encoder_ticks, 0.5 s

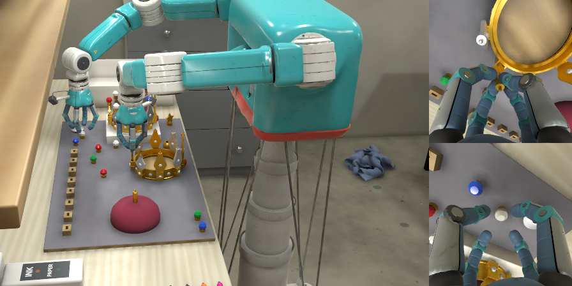R joints 77 43 -98 64 -80 62 -41, 555 -282 55, -1 1 -100, -26 -97 -1, 39, tips 0 -26 123, 27 0 123, 0 26 123, -26 0 123. L joints 87 6 -92 72 -92 71 -98, 410 -66 90, 1 1 -100, -100 1 -1, 0, tips 0 6 123, 15 0 122, 0 -7 123, -15 0 122. Torso joints 471. Base. Camera 485 1356 819, -19 -87 -45, -98 19 5
2919,2535,938,2771,1137,2748,1580,39,0,-26,123,27,0,123,0,26,123,-26,0,123,3037,2120,1004,2865,1005,2856,936,0,0,6,123,15,0,122,0,-7,123,-15,0,122,471,0,0,2048

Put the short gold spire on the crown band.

2919,2535,938,2771,1137,2748,1580,39,0,-26,123,27,0,123,0,26,123,-27,0,123,3025,2112,996,2851,998,2847,931,0,0,-4,117,8,2,119,-1,7,114,-8,2,119,471,0,0,2048
